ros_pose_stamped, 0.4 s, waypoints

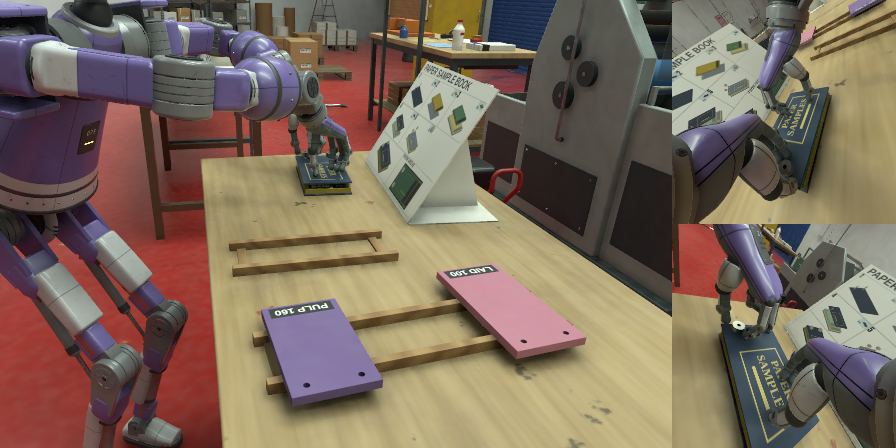R 499 215 45, 0 0 -100, 40 92 0, 45, tips 15 17 125, 21 76 126, 4 77 125, -12 78 122. L 412 318 48, -1 1 -100, -95 31 1, 29, tips 15 -25 124, 24 -68 125, 6 -68 125, -10 -40 66. Base. Camera 846 -886 419, -25 88 -41, 96 29 3
right_pose: {position: {x: 0.4988, y: 0.2146, z: 0.0454}, orientation: {x: -0.205, y: -0.979, z: -0.001, w: 0.002}}
right_gripper: {position: 0.0447}
right_thumb: {thumb_x: 0.0146, thumb_y: 0.0170, thumb_z: 0.1246}
right_index: {index_x: 0.0209, index_y: 0.0764, index_z: 0.1256}
right_middle: {middle_x: 0.0037, middle_y: 0.0769, middle_z: 0.1251}
right_ring: {ring_x: -0.0124, ring_y: 0.0776, ring_z: 0.1217}
left_pose: {position: {x: 0.4120, y: 0.3179, z: 0.0482}, orientation: {x: 0.588, y: -0.809, z: -0.005, w: 0.002}}
left_gripper: {position: 0.0287}
left_thumb: {thumb_x: 0.0153, thumb_y: -0.0247, thumb_z: 0.1242}
left_index: {index_x: 0.0243, index_y: -0.0685, index_z: 0.1250}
left_middle: {middle_x: 0.0062, middle_y: -0.0684, middle_z: 0.1254}
left_ring: {ring_x: -0.0099, ring_y: -0.0401, ring_z: 0.0660}
base: {forward: 0.0000, left: 0.0000, turn_left: 0.000}

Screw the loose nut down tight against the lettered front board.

right_pose: {position: {x: 0.4998, y: 0.2126, z: 0.0393}, orientation: {x: -0.207, y: -0.978, z: 0.000, w: 0.001}}
right_gripper: {position: 0.0453}
right_thumb: {thumb_x: 0.0139, thumb_y: 0.0161, thumb_z: 0.1241}
right_index: {index_x: 0.0208, index_y: 0.0764, index_z: 0.1258}
right_middle: {middle_x: 0.0037, middle_y: 0.0768, middle_z: 0.1251}
right_ring: {ring_x: -0.0124, ring_y: 0.0774, ring_z: 0.1217}
left_pose: {position: {x: 0.4146, y: 0.3177, z: 0.0491}, orientation: {x: 0.852, y: -0.524, z: -0.002, w: 0.001}}
left_gripper: {position: 0.0286}
left_thumb: {thumb_x: 0.0156, thumb_y: -0.0249, thumb_z: 0.1241}
left_index: {index_x: 0.0242, index_y: -0.0677, index_z: 0.1250}
left_middle: {middle_x: 0.0061, middle_y: -0.0681, middle_z: 0.1246}
left_ring: {ring_x: -0.0099, ring_y: -0.0401, ring_z: 0.0661}
base: {forward: 0.0001, left: -0.0001, turn_left: 0.000}
